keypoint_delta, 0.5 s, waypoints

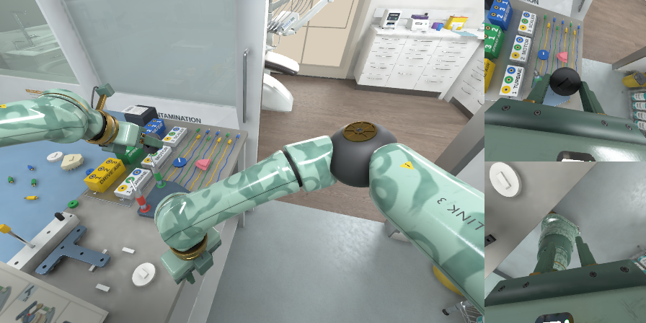R -99 506 189, 0 100 -1, 69 0 72, 40. L -251 333 447, 29 73 62, 94 -9 -33, 56. Base. Head 0 42. Camera 606, 0 67 74, 100 0 0

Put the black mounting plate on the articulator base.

R500499500501501500500501500 L529592569436564431450563334 B500500500
